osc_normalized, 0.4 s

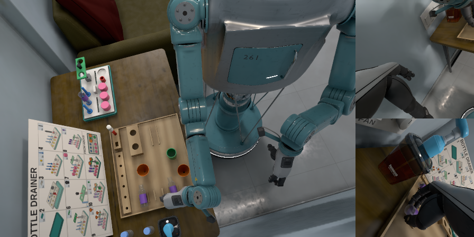R 513 -311 776, -30 -7 -95, 23 -97 0, 22, tips 14 26 124, 24 62 125, 7 64 125. L 420 37 881, -28 0 -96, -96 0 28, 96, tips 15 12 123, 21 -106 124, 4 -106 125. Base. Camera 592 -231 1717, -39 -6 -92, 1 100 -7

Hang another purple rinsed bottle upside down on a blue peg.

[-0.036, -0.079, 0.319, 0.010, -0.080, -0.018, 0.85, 0.000, 0.000, 0.000, -0.002, -0.006, 0.003, 0.000, -0.007, -0.001, 0.000, 0.000, 0.000, 0.000, 0.000, 0.000, -1.00, 0.000, 0.000, 0.000, 0.000, 0.000, 0.000, 0.000, 0.000, 0.000, 0.000, 0.000, 0.000]
